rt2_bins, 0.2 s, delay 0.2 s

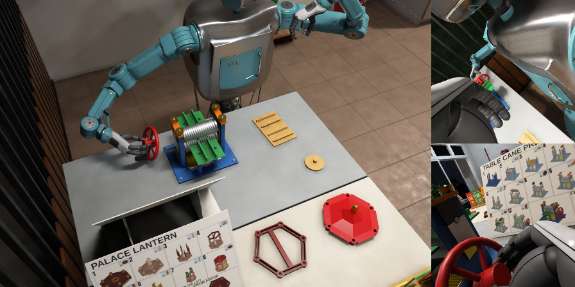R 342 -515 93, 0 90 -43, 100 0 -1, 25, tips 14 25 124, 23 64 125, 5 65 125. L 285 192 372, 0 0 -100, 18 98 0, 38, tips 15 -20 124, 21 -74 125, 4 -73 125. Base. Camera 1349 -648 1246, -59 26 -76, 40 91 0

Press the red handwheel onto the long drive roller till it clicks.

0 149 127 130 156 144 125 229 128 128 128 128 128 128 128 127 128 128 128 128 128 128 128 153 128 128 128 128 128 128 128 128 128 128 128 128
